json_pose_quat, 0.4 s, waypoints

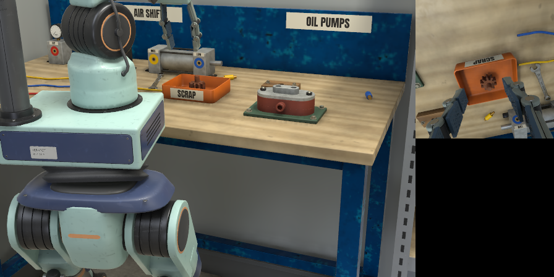R 439 -85 172, 32 -6 -95, 21 98 1, 60. Camera -1048 -367 487, 92 14 -36, 14 -99 -2
{"arm": {"position": [0.439, -0.085, 0.172], "rotation": [0.165, 0.107, 0.980, -0.014], "gripper": 0.060}}

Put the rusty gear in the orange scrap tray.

{"arm": {"position": [0.398, -0.076, 0.191], "rotation": [0.153, 0.109, 0.982, -0.014]}}
